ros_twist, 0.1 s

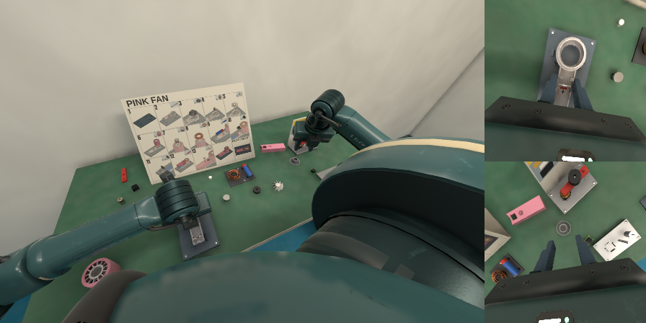R 346 -500 107, 25 -23 -94, -66 -75 1, 40. L 372 -62 45, 36 -8 -93, -20 -98 1, 29. Base. Camera 96 -47 501, 58 -41 -71, -58 -82 0

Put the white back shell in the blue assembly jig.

right_twist: {linear: {x: 0.000, y: 0.000, z: 0.000}, angular: {x: 0.00, y: 0.00, z: 0.00}}
right_gripper: {position: 0.040}
left_twist: {linear: {x: 0.001, y: 0.000, z: -0.023}, angular: {x: 0.00, y: 0.00, z: 0.00}}
left_gripper: {position: 0.000}
cmd_vel: {linear: {x: 0.000, y: 0.000}, angular: {z: 0.00}}
